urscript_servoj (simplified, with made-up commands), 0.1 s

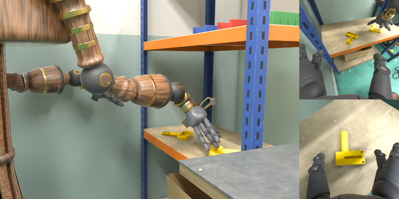R joints 14 -4 70 -43 -65 159, 612 -337 584, 37 -57 -73, -83 -55 1, 126, tips 0 -76 145, 23 103 129, 0 74 147, -23 103 129. L joints -20 -3 112 49 -49 27, 483 89 692, 69 -58 -44, -66 -75 -4, 126, tips 0 76 145, 23 -103 129, 0 -74 147, -23 -103 129. Torso joints 648. Camera -234 -969 873, 63 76 -14, 77 -64 0
right: servoj([0.2513, -0.0649, 1.2163, -0.7590, -1.1260, 2.7728])
right: rq_move(0)
right: set_thumb([0.000, -0.076, 0.145])
right: set_index([0.023, 0.103, 0.129])
right: set_middle([0.000, 0.074, 0.147])
right: set_ring([-0.023, 0.103, 0.129])
left: servoj([-0.3408, -0.0501, 1.9544, 0.8511, -0.8522, 0.4724])
left: rq_move(0)
left: set_thumb([0.000, 0.076, 0.145])
left: set_index([0.023, -0.103, 0.129])
left: set_middle([0.000, -0.074, 0.147])
left: set_ring([-0.023, -0.103, 0.129])
set_torso([0.648])

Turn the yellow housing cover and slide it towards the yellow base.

right: servoj([0.2536, -0.0666, 1.1938, -0.7669, -1.1114, 2.7871])
right: rq_move(12)
right: set_thumb([0.000, -0.067, 0.145])
right: set_middle([0.000, 0.066, 0.147])
left: servoj([-0.3428, -0.0482, 1.9553, 0.8523, -0.8501, 0.4734])
left: set_index([0.023, -0.102, 0.130])
left: set_ring([-0.023, -0.102, 0.130])
